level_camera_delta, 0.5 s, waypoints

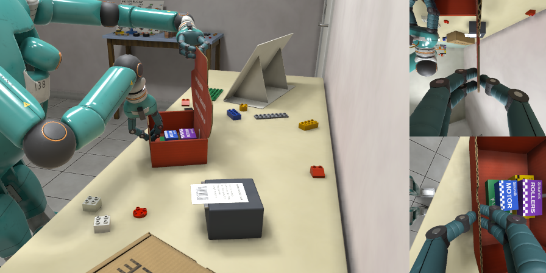R -156 435 1001, 14 92 37, 96 -21 18, 0, tips 0 -10 145, 12 7 146, -12 5 146. L -25 220 1147, 19 24 -95, 98 -6 18, 0, tips 0 9 145, 12 -7 147, -12 -6 146. Base. Camera 498, 0 40 92, 100 -1 0

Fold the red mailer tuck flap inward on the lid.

R499503500500500500500t500524486i500482491m500483491 L463524494519499399500t500475485i500520489m500516492 B500500500
